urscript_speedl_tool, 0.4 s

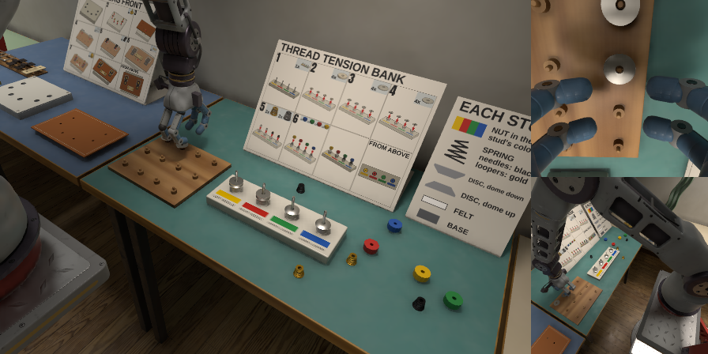R -173 520 812, 0 100 -1, 54 1 84, 39, tips 18 -27 131, 18 28 131, -18 27 131, -18 -27 130. Base. Camera 575, 4 62 79, 100 -6 0

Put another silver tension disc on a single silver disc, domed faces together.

speedl(in_tool([0.000, 0.000, 0.013, 0.00, 0.00, 0.00]), a=5)
rq_move(176)
set_thumb([0.000, 0.000, 0.000])
set_index([0.000, 0.000, 0.000])
set_middle([0.000, 0.000, 0.000])
set_ring([0.000, 0.000, 0.000])
set_base([0.000, 0.000, 0.000])
